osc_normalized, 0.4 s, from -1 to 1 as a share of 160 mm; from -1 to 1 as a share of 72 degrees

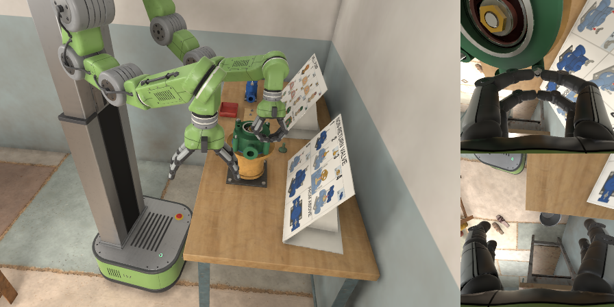R 445 -361 307, 0 -1 -100, 96 28 0, 126, tips 18 -82 142, 18 82 142, -18 82 142, -18 -82 142. L 580 -51 216, 7 -22 -97, 94 33 0, 8, tips 18 12 130, 18 -12 130, -18 -8 128, -18 7 128. Base. Camera 619 -922 836, -15 77 -62, 97 23 5

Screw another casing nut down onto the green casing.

[0.000, 0.000, 0.000, 0.000, 0.000, 0.000, -1.00, 0.000, 0.000, 0.000, 0.000, 0.000, 0.000, 0.000, 0.000, 0.000, 0.000, 0.000, 0.000, -0.093, 0.016, -0.001, 0.001, -0.010, -0.695, 1.00, 0.000, 0.000, 0.000, 0.000, 0.000, 0.000, 0.000, 0.000, 0.000, 0.000, 0.000, 0.000, 0.000, 0.000, 0.000]
